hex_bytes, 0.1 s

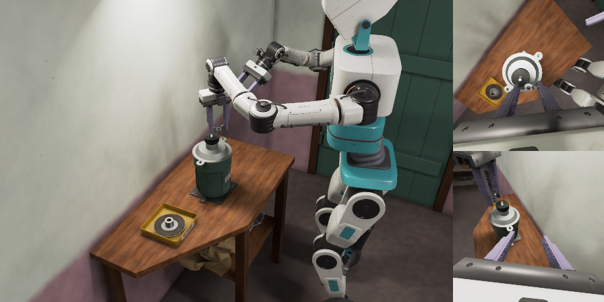R 23 932 1690, -66 64 -39, -51 0 86, 76. L -40 943 1476, 0 100 0, 92 0 39, 49. Base. Camera 1252, -1 58 82, 100 1 0

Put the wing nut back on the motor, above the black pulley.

80080080080080080068B8357B480F800800800A6E800800800
